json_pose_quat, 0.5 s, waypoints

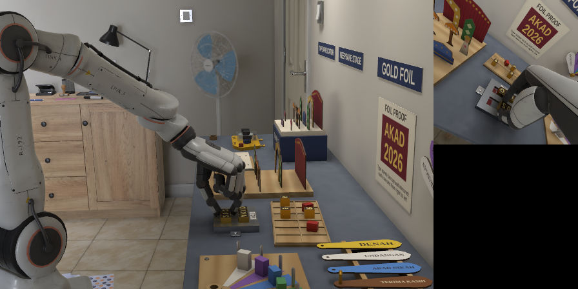R 516 171 839, 5 -1 -100, 93 -36 5, 6, tips 22 48 176, 22 87 177, 10 64 89, -15 61 79, -31 59 72. Base. Camera 85 -990 1298, 33 92 -23, 94 -34 -3
{"arm": {"position": [0.516, 0.171, 0.839], "rotation": [0.020, 0.825, 0.565, 0.019], "gripper": 0.006, "thumb": [0.022, 0.048, 0.176], "index": [0.022, 0.087, 0.177], "middle": [0.010, 0.064, 0.089], "ring": [-0.015, 0.061, 0.079], "little": [-0.031, 0.059, 0.072]}, "base": [0.000, 0.000, 0.000]}

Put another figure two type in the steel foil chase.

{"arm": {"position": [0.515, 0.173, 0.839], "gripper": 0.009, "thumb": [0.021, 0.046, 0.176], "index": [0.022, 0.088, 0.177], "ring": [-0.015, 0.062, 0.079], "little": [-0.030, 0.059, 0.073]}}
